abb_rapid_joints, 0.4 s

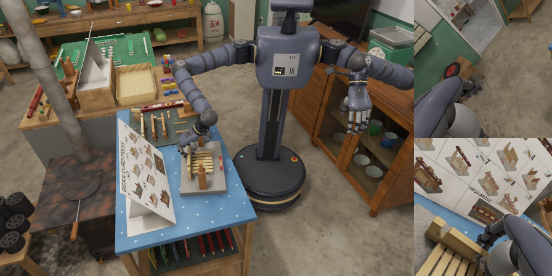R joints 89 58 -104 94 56 -94 118, 544 -435 97, -4 -1 -100, 18 -98 0, 7, tips 15 33 124, 24 56 126, 6 56 125, -10 42 56, -22 42 51. L joints 82 50 -58 118 64 -98 58, 520 200 297, 0 0 -100, -100 0 0, 96, tips 15 12 123, 21 -106 124, 4 -106 125, -13 -107 122, -28 -104 102. Torso joints 659. Base. Camera 1399 -194 957, -74 -13 -65, -13 99 -5
T_ROB_R: MoveAbsJ [89.1,57.7,-103.9,93.5,56.3,-94.3,117.8], vmax, fine, tool0;
T_ROB_R: g_MoveTo 7.4;
T_ROB_R: Set_thumb [15.1,33.4,124.1];
T_ROB_R: Set_index [24.1,55.9,125.6];
T_ROB_R: Set_middle [6.1,55.7,125.3];
T_ROB_R: Set_ring [-10.0,42.1,56.2];
T_ROB_R: Set_little [-21.9,42.0,51.0];
T_ROB_L: MoveAbsJ [82.2,50.3,-58.5,118.2,63.7,-97.7,58.4], vmax, fine, tool0;
T_ROB_L: g_MoveTo 96.0;
T_ROB_L: Set_thumb [15.1,12.0,123.1];
T_ROB_L: Set_index [21.1,-105.7,124.2];
T_ROB_L: Set_middle [4.0,-106.2,125.3];
T_ROB_L: Set_ring [-12.5,-106.9,121.6];
T_ROB_L: Set_little [-28.1,-104.4,102.2];
Set_torso [659.0];
Set_base [0.0,0.0,0.0];

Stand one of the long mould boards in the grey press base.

T_ROB_R: MoveAbsJ [88.5,57.4,-104.0,93.1,56.1,-93.8,117.9], vmax, fine, tool0;
T_ROB_R: g_MoveTo 0.0;
T_ROB_R: Set_thumb [15.1,34.3,123.6];
T_ROB_R: Set_index [24.1,55.9,125.1];
T_ROB_R: Set_middle [6.1,55.1,124.7];
T_ROB_R: Set_ring [-10.0,42.2,56.2];
T_ROB_R: Set_little [-21.6,42.0,50.9];
T_ROB_L: MoveAbsJ [82.3,50.2,-58.5,118.1,63.7,-97.7,58.4], vmax, fine, tool0;
